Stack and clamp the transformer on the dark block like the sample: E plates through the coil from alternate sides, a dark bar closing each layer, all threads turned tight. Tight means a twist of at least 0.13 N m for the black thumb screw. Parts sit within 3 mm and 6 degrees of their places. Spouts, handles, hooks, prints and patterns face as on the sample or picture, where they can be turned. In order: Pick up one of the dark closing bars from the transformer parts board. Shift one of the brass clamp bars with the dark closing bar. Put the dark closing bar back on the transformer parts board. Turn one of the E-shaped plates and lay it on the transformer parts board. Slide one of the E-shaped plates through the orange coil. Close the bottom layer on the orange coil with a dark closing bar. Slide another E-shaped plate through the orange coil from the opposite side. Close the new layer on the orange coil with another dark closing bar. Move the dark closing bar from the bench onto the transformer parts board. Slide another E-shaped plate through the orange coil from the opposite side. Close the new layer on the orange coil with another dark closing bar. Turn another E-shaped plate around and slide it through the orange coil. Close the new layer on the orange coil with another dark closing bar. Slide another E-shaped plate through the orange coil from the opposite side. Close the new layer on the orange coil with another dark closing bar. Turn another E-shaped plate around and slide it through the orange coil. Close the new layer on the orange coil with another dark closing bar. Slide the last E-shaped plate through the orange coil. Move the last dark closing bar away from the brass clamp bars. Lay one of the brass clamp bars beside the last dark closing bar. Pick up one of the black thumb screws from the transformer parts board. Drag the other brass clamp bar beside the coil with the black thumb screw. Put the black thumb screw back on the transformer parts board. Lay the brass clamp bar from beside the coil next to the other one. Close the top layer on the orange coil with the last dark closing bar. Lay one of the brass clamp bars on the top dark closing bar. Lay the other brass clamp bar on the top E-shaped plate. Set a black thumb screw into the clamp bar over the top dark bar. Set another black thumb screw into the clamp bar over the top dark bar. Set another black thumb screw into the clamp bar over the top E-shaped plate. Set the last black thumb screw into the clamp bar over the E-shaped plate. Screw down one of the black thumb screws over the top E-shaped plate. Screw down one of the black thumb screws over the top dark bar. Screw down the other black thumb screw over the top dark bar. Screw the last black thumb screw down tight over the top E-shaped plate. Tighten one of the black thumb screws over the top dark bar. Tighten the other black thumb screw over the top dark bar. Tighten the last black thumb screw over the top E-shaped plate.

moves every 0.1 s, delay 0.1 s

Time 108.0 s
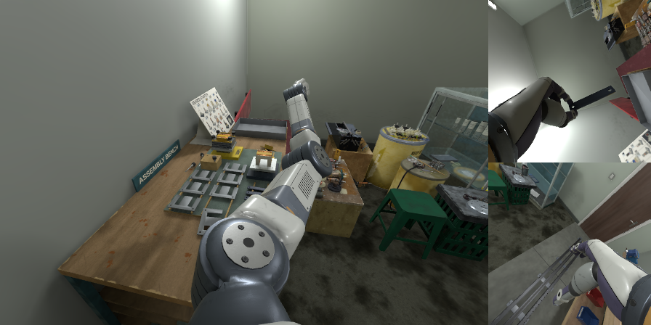C531 R642568246500600500599500512096t515488623i521606624m504606625r487607622l472604602e595546166 L554552489466523591409517462003t516465624i515439625m507455563r490457556l478458551e539566359 E583531

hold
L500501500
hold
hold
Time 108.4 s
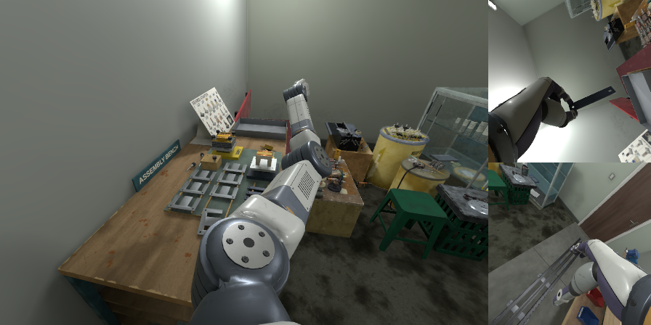C531 R642568246500600500599500512096t515488623i521606624m504606625r487607622l472604602e595546166 L554553489466523591409517462003t516465624i515439625m507455563r490457556l478458551e539566359 E583531

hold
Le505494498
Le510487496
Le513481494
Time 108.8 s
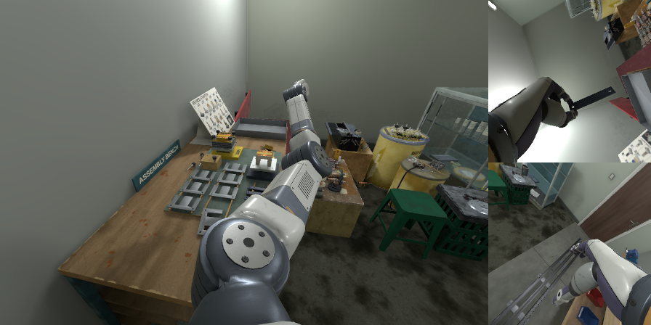C531 R642568246500600500599500512096t515488623i521606624m504606625r487607622l472604602e595546166 L553553489466523591409516462003t516465624i515439625m507455563r490457556l478458551e539566359 E583531

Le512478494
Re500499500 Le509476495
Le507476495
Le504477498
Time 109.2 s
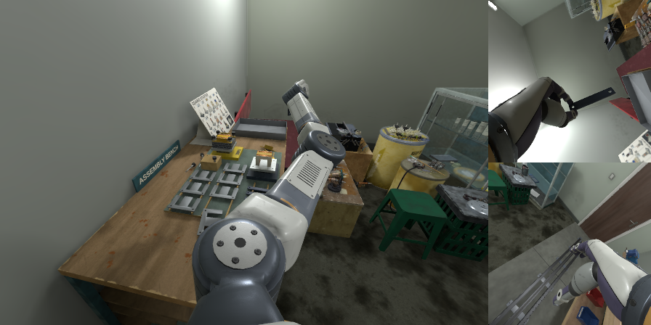C531 R642568246500600500599500512096t515488623i521606624m504606625r487607622l472604602e595546166 L553553489466523591409517462003t516465624i515439625m507455563r490457556l478458551e544557356 E583531

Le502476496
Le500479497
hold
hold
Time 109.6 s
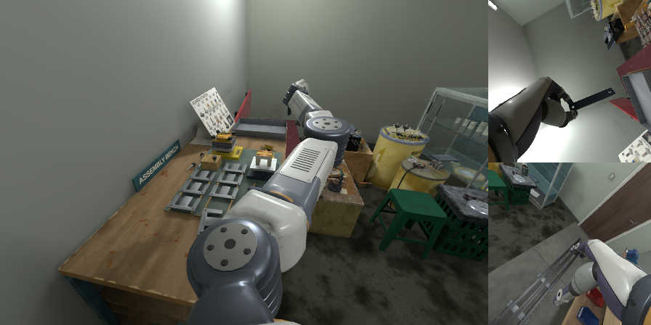C531 R642568246500600500599500512096t515488623i521606624m504606625r487607622l472604602e595546166 L554553489466523591409517462003t516465624i515439625m507455563r490457556l478458551e545548355 E583531

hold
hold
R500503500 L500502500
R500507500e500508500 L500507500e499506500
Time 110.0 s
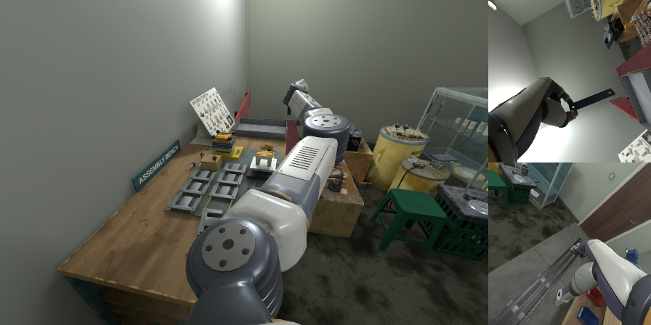C531 R642568246500600500599500512096t515488623i521606624m504606625r487607622l472604602e595546166 L554553489466523591409517462003t516465624i515439625m507455563r490457556l478458551e545547355 E583531

R500513500e500514500 L500512500e499511500
R500517500e500519500 L500517500e500517500
R500521500e500521500 L500522500e501521500
R500527500e500524499 L500526500e501526500
